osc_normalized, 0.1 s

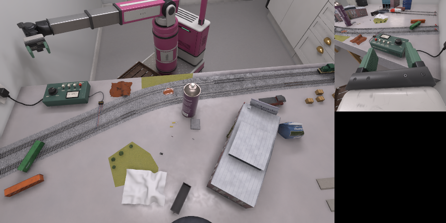R 869 -67 168, 30 95 -8, 95 -29 12, 68. Camera 1014 952 832, -38 -34 -86, -64 77 -2

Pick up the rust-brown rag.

[-0.043, 0.109, -0.008, -0.029, 0.012, -0.021, -0.45]
